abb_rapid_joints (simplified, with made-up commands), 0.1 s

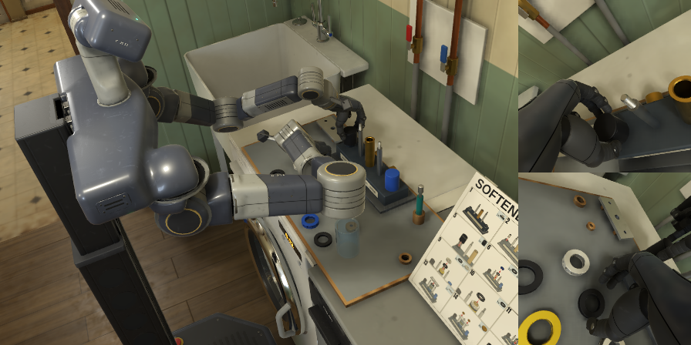R joints 13 82 -104 93 50 -51 56, 471 78 897, 0 0 -100, 77 64 0, 51, tips 15 14 125, 24 80 125, 6 80 125, -10 40 66, -21 39 59. L joints 16 56 -52 80 16 -91 51, 616 111 957, 0 -1 -100, -97 -25 0, 40, tips 16 -19 124, 24 -74 125, 7 -75 125, -10 -40 64, -21 -40 57. Torso joints 588. Base. Camera 44 -940 1839, 20 74 -64, 92 -37 -15
T_ROB_R: MoveAbsJ [13.3,82.4,-104.4,92.7,50.2,-51.2,56.2], v10, fine, tool0;
T_ROB_R: g_MoveTo 51.0;
T_ROB_R: Set_thumb [15.2,13.6,124.7];
T_ROB_R: Set_index [23.6,79.7,125.2];
T_ROB_R: Set_middle [6.1,79.7,125.3];
T_ROB_R: Set_ring [-9.5,39.9,66.3];
T_ROB_R: Set_little [-21.1,39.5,59.1];
T_ROB_L: MoveAbsJ [15.6,56.3,-52.2,79.8,15.6,-91.0,50.6], v10, fine, tool0;
T_ROB_L: g_MoveTo 40.1;
T_ROB_L: Set_thumb [16.2,-19.5,124.4];
T_ROB_L: Set_index [24.1,-74.3,125.3];
T_ROB_L: Set_middle [6.5,-74.9,125.3];
T_ROB_L: Set_ring [-9.5,-40.0,63.5];
T_ROB_L: Set_little [-21.1,-39.9,57.2];
Set_torso [588.4];
Set_base [0.0,0.0,0.0];

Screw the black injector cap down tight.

T_ROB_R: g_MoveTo 51.4;
T_ROB_R: Set_thumb [14.8,13.3,124.2];
T_ROB_R: Set_index [23.4,80.2,125.0];
T_ROB_R: Set_middle [6.1,80.6,125.3];
T_ROB_R: Set_ring [-9.6,39.9,66.4];
T_ROB_R: Set_little [-21.8,39.6,58.6];
T_ROB_L: MoveAbsJ [5.5,59.5,-49.1,70.3,5.9,-103.7,73.1], v500, fine, tool0;
T_ROB_L: g_MoveTo 30.4;
T_ROB_L: Set_thumb [15.2,-24.0,124.4];
T_ROB_L: Set_index [24.1,-69.9,125.3];
T_ROB_L: Set_middle [6.5,-70.5,125.3];
T_ROB_L: Set_ring [-9.6,-40.0,66.1];
T_ROB_L: Set_little [-21.1,-38.9,60.1];
